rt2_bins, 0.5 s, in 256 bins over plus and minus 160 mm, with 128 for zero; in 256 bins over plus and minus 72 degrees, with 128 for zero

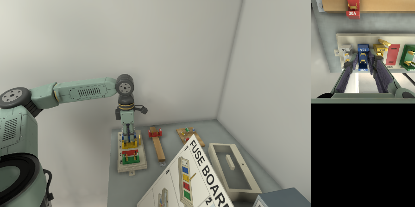R 596 216 46, 0 0 -100, -42 -91 0, 29. Base. Camera 336 -334 524, 53 71 -46, 81 -59 2

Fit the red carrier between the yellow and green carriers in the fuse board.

0 135 126 165 128 128 128 193 128 128 128
